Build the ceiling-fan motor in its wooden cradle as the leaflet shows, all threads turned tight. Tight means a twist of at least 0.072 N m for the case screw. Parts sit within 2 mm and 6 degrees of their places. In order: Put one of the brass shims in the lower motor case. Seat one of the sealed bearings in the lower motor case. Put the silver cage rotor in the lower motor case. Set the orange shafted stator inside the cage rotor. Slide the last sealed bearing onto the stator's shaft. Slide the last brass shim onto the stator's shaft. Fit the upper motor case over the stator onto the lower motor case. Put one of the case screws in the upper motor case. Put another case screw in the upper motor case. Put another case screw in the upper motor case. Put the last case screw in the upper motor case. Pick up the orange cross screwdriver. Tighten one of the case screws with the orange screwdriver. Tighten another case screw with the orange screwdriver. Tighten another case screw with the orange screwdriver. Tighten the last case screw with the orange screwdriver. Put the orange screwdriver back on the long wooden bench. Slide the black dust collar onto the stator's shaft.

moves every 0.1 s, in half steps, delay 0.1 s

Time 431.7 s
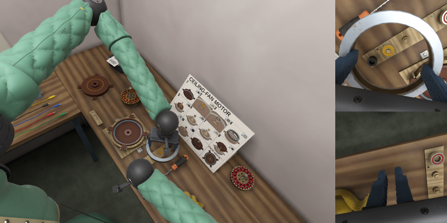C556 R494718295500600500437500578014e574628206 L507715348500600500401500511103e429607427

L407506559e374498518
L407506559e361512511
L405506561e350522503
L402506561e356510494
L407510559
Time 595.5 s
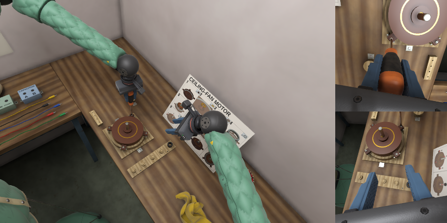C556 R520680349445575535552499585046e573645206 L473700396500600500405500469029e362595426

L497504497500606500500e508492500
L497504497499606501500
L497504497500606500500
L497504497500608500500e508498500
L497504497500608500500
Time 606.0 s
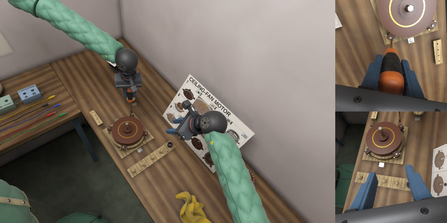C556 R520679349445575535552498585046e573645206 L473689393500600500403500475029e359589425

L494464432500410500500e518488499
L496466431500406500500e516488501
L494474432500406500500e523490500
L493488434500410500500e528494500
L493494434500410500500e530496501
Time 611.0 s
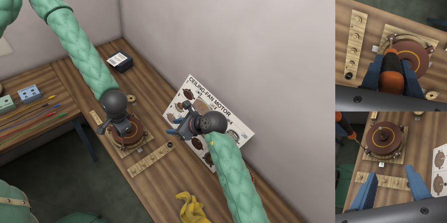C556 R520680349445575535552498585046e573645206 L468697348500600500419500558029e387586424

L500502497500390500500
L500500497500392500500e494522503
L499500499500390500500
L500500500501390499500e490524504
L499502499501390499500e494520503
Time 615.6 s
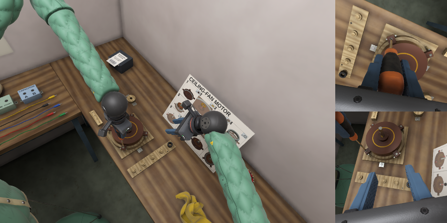C556 R520680349445575535552498585046e573645206 L468699348500600500441500581029e390582423

L497504497500612500500
L499504499500606500500
L499496499500556500500e494512503
L497488497500496500500e466550514
L497488497500450500500e462564515
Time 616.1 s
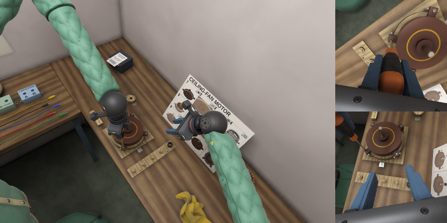C556 R520680349445575535552499585046e573645206 L468699348500600500512500599029e388583424

L499494499500428500500
L500498497500416500500
L500500497500406500500e494520503
L500500497500396500500
L500500497501392499500e493520504
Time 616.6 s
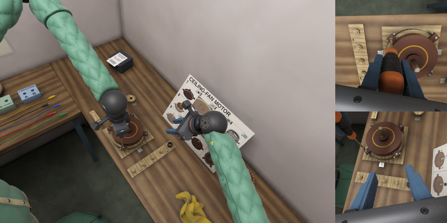C556 R520680349445575535552498585046e573645206 L468697348499600500442500581029e384592425

L500502497501390499500
L501500499500392500500e494520503
L501500499499392499500
L501500499501390499500e494518503
L499500499500390500500
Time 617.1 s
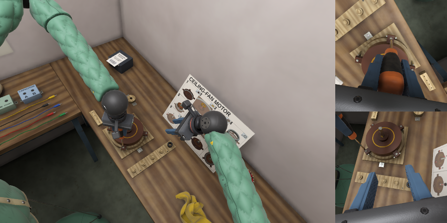C556 R520680349445575535552498585046e573645206 L468697348500600500400500492029e382598426

L499500499500394500500e492518503
L499500499500394500500
L499500499500392500500e493520501
L499500499500390500500
L499500499500390500500e496520501
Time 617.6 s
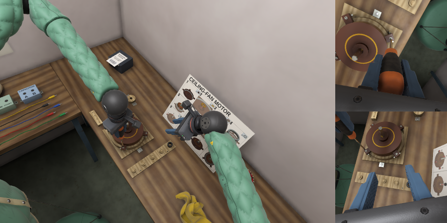C556 R520680349445575535552498585046e573645206 L468697348500600500455500411029e379603426

L499502499500392500500
L499500499500392500500e494518500
L499502499500392500500
L499500499501392501500e496518501
L496500499501392501500
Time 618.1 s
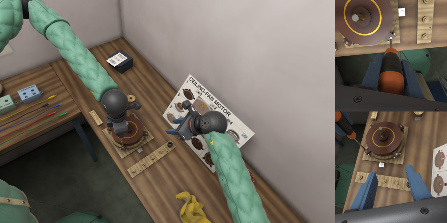C556 R520680349445575535552498585046e573645206 L468698348500600499561500420029e376609427

L499498499501390499500e496518499
L499500499501390499500
L497500497500400500500e499514499
L497502497499440501500
L500500497500480500500
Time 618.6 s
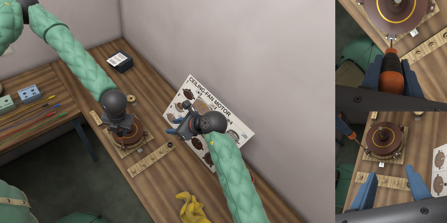C556 R520680349445575535552499585046e573645206 L468697348500600500600500493029e375613426

hold
hold
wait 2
L497500497
L496500499
hold
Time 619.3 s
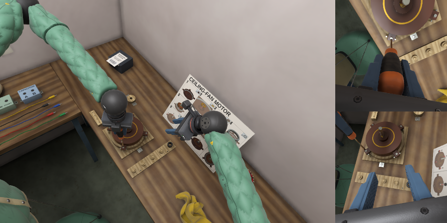C556 R520680349445575535552499585046e573645206 L468697348500600500600500497029e374613426

hold
L500502497
L500510497
L503518497500508500500
L501512499500546500500
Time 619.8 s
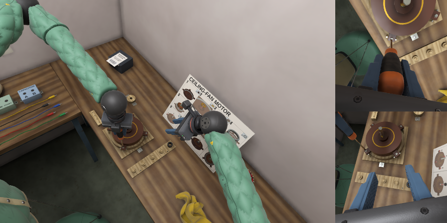C556 R520680349445575535552498585046e573645206 L468699348500600500600500494029e375614426

L501504499500588500500e511488500
L500506497500608500500e517478500
L500506497500614500500
L500506497500614500500e514482500
L499506496501612499500
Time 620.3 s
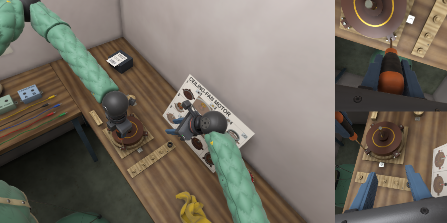C556 R520680349445575535552498585046e573645206 L468699348499600500554500416029e378609426

L499506496500614500500e513480501
L500506497499612499500
Re500500506 L500506497499614499500e513480499
L499506496499614499500
Re500502503 L499506496500612500500e513480499
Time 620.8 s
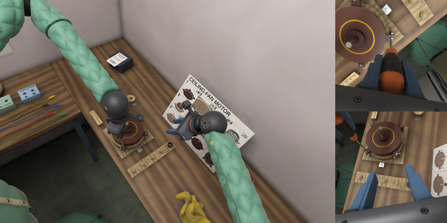C556 R520680349445575535552498585046e573645206 L469700348499600500453500412029e381603426

L497506497499612499500
L497506497499614499500e511482497
L496506496500612500500
L497506494500614500500e516478499
L497506497500612500500
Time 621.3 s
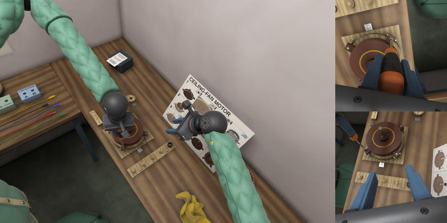C556 R520680349445575535552498585046e573645206 L468700348500600500400500497029e383597426

L497506497500612500500e514478497
L497506497500614500500
L497506497500612500500e514478497
L497506497500614500500
L497506497500612500500e516478496
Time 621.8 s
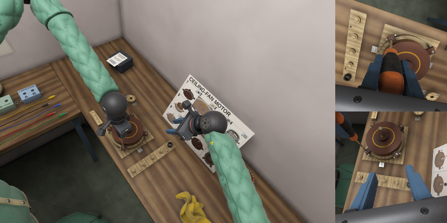C556 R520680349445575535552498585046e573645206 L468700347500600500447500585029e386590425

L496506499500614500500
L497504500499608501500
L499496499500554500500e496510501
L497488497500496500500e484526504
L497488497500442500500e484526504
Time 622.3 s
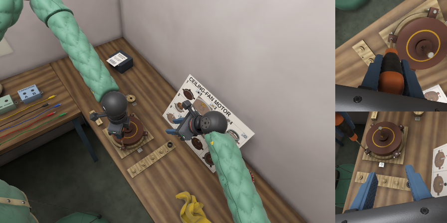C556 R520680349445575535552499585046e573645206 L468698348500600500506500600029e385590425

L500494497500408500500e492526503
L500498497500396500500e496522501
L500500497500392500500
L500500497500392500500e496522501
L500502497500392500500
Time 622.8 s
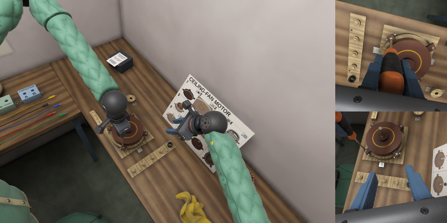C556 R520680349445575535552498585046e573645206 L468698347499600500423500564029e383596426

L500500497501390499500e496522501
L501500499501392499500
L499500499500390500500e493522501
L499500499499392499500
L499500499500388500500e497516500
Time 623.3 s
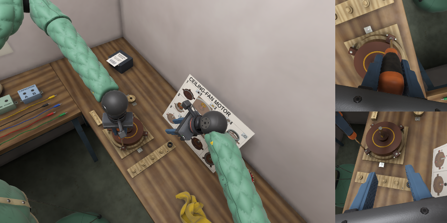C556 R520680349445575535552499585046e573645206 L468698347500600500406500467029e380602426

Re497506503 L500500500500390500500
L501502499500392500500
L499502499500390500500e494522500
L499498499501392499500
L499500499501392499500e496522499
